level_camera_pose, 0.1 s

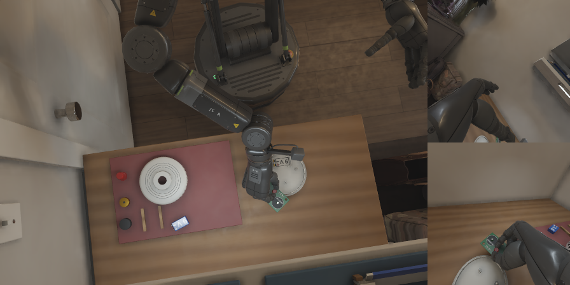R 167 931 -12, 48 85 -21, -40 0 -92, 1, tips 16 35 124, 16 58 125, 7 44 66, -10 42 59, -22 40 54. L 375 665 246, -52 5 -85, -85 -4 52, 96, tips 15 12 123, 21 -106 124, 4 -106 125, -13 -107 122, -28 -104 102. Base. Camera 1826, 0 99 13, 100 0 0
R542733247548585479460500408001t500500500i500500500m500500500r500500500l500500500 L594666311448505415415496552096t500500500i500500500m500500500r500500500l500500500 B500500500

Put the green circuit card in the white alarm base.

R543733248551585488476500403000t500505499i501495499l501501499
